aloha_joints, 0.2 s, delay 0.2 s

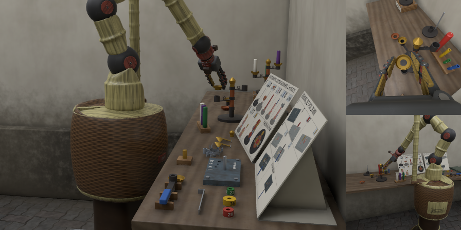R joints -57 -22 60 104 98 21 60, 246 511 190, 4 70 -71, 100 -6 0, 50. Torso joints 261. Camera 945 -1457 499, -42 88 -22, 90 43 -1
[-0.993, -0.388, 1.055, 1.812, 1.708, 0.365, 1.041, 0.38, 0.261]

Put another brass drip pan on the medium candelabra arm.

[-0.980, -0.412, 1.092, 1.812, 1.727, 0.375, 1.009, 0.31, 0.261]
